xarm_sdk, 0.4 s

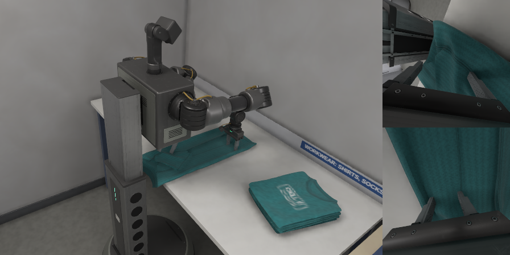R 519 -72 18, 0 0 -100, 2 100 0, 54. L 146 51 54, -54 -15 -82, 79 23 -57, 110. Base. Camera -577 -1069 1046, 52 66 -53, 81 -59 6
right.set_servo_cartesian([518.9, -71.7, 17.6, -179.9, -0.1, 179.1])
right.set_gripper_position(421)
left.set_servo_cartesian([146.0, 50.9, 54.0, -145.5, -0.1, 105.8])
left.set_gripper_position(849)
base.move(0.0, 0.0, 0.0)

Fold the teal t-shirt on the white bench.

right.set_servo_cartesian([525.6, -72.1, 50.4, -179.9, -0.1, 170.0])
right.set_gripper_position(398)
left.set_servo_cartesian([161.1, 57.2, 87.5, -148.8, 0.3, 103.6])
left.set_gripper_position(742)
base.move(0.1, 0.0, 0.0)
